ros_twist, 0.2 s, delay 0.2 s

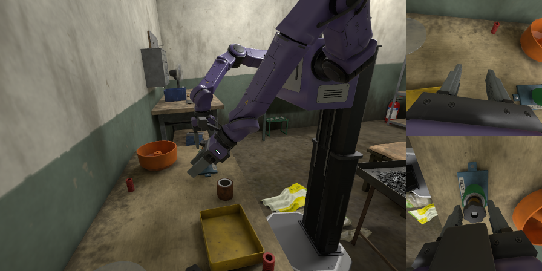R 517 83 918, 0 0 -100, 98 21 0, 54. L 547 333 947, 72 -6 -69, -9 -100 0, 50. Camera 494 865 1246, 3 -94 -34, -100 -1 -7

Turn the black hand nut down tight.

right_twist: {linear: {x: 0.000, y: 0.000, z: 0.000}, angular: {x: 0.00, y: 0.00, z: 2.04}}
right_gripper: {position: 0.054}
left_twist: {linear: {x: 0.000, y: 0.000, z: 0.000}, angular: {x: 0.00, y: 0.00, z: 0.00}}
left_gripper: {position: 0.050}
